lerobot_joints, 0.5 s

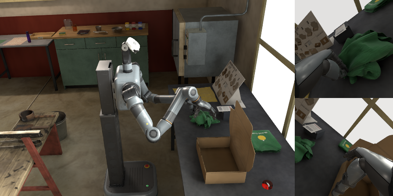R joints 23 44 -11 126 36 -98 37, 553 -248 213, 0 0 -100, 100 0 0, 96, tips 17 -13 122, 29 106 123, 6 107 125, -18 107 121. L joints 14 12 -37 107 -12 -89 55, 542 81 31, 1 0 -100, -97 -24 -1, 0, tips 15 -44 123, 24 -49 125, 6 -49 125, -13 -48 121. Torso joints 632. Base. Camera 191 -1769 1210, -1 88 -48, 100 -2 -4
{"right_j1.pos": 23.5, "right_j2.pos": 43.9, "right_j3.pos": -10.9, "right_j4.pos": 126.3, "right_j5.pos": 35.5, "right_j6.pos": -98.1, "right_j7.pos": 37.5, "right_grip.pos": 100, "right_thumb_x.pos": 16.8, "right_thumb_y.pos": -12.7, "right_thumb_z.pos": 121.9, "right_index_x.pos": 29.1, "right_index_y.pos": 105.9, "right_index_z.pos": 123.5, "right_middle_x.pos": 5.6, "right_middle_y.pos": 107.0, "right_middle_z.pos": 124.6, "right_ring_x.pos": -18.0, "right_ring_y.pos": 106.8, "right_ring_z.pos": 121.1, "left_j1.pos": 14.4, "left_j2.pos": 12.3, "left_j3.pos": -37.5, "left_j4.pos": 107.5, "left_j5.pos": -12.4, "left_j6.pos": -88.9, "left_j7.pos": 55.3, "left_grip.pos": 0, "left_thumb_x.pos": 14.8, "left_thumb_y.pos": -44.2, "left_thumb_z.pos": 123.1, "left_index_x.pos": 23.7, "left_index_y.pos": -49.3, "left_index_z.pos": 124.6, "left_middle_x.pos": 5.6, "left_middle_y.pos": -49.1, "left_middle_z.pos": 125.4, "left_ring_x.pos": -12.6, "left_ring_y.pos": -48.0, "left_ring_z.pos": 121.4, "t1.pos": 632.4, "forward.pos": 0.0, "left.pos": 0.0, "turn_left.pos": 0.0}

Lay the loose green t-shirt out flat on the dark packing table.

{"right_j1.pos": 23.4, "right_j2.pos": 43.9, "right_j3.pos": -10.9, "right_j4.pos": 126.3, "right_j5.pos": 35.5, "right_j6.pos": -98.1, "right_j7.pos": 37.5, "right_grip.pos": 100, "right_thumb_x.pos": 16.8, "right_thumb_y.pos": -12.7, "right_thumb_z.pos": 121.9, "right_index_x.pos": 29.1, "right_index_y.pos": 105.9, "right_index_z.pos": 123.5, "right_middle_x.pos": 5.6, "right_middle_y.pos": 107.0, "right_middle_z.pos": 124.6, "right_ring_x.pos": -18.0, "right_ring_y.pos": 106.8, "right_ring_z.pos": 121.1, "left_j1.pos": 17.6, "left_j2.pos": 12.6, "left_j3.pos": -37.0, "left_j4.pos": 110.3, "left_j5.pos": -10.1, "left_j6.pos": -94.9, "left_j7.pos": 54.9, "left_grip.pos": 0, "left_thumb_x.pos": 21.2, "left_thumb_y.pos": -76.0, "left_thumb_z.pos": 105.9, "left_index_x.pos": 21.7, "left_index_y.pos": -29.3, "left_index_z.pos": 114.9, "left_middle_x.pos": 5.6, "left_middle_y.pos": -37.0, "left_middle_z.pos": 118.6, "left_ring_x.pos": -12.2, "left_ring_y.pos": -48.0, "left_ring_z.pos": 121.4, "t1.pos": 632.9, "forward.pos": 0.0, "left.pos": 0.0, "turn_left.pos": 0.0}
